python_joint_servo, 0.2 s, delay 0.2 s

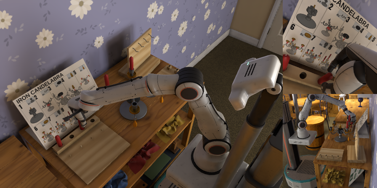R joints -33 21 95 -52 50 56, 657 295 100, 0 -1 -100, 98 -21 0, 21, tips 21 37 177, 22 96 178, 9 61 105, -14 57 94, -30 56 84. Torso joints 381. Base. Camera -103 727 1154, 44 -53 -72, -76 -65 1
arm.servo_j([-0.580, 0.372, 1.652, -0.911, 0.877, 0.978])
arm.gripper.move(0.021)
arm.move_thumb(0.021, 0.037, 0.177)
arm.move_index(0.022, 0.096, 0.178)
arm.move_middle(0.009, 0.061, 0.105)
arm.move_ring(-0.014, 0.057, 0.094)
arm.move_little(-0.030, 0.056, 0.084)
torso.move(0.381)
base.move(0.000, 0.000, 0.000)

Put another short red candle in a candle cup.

arm.servo_j([-0.579, 0.370, 1.654, -0.911, 0.876, 0.979])
arm.gripper.move(0.013)
arm.move_thumb(0.021, 0.042, 0.177)
arm.move_index(0.022, 0.091, 0.178)
arm.move_middle(0.009, 0.062, 0.104)
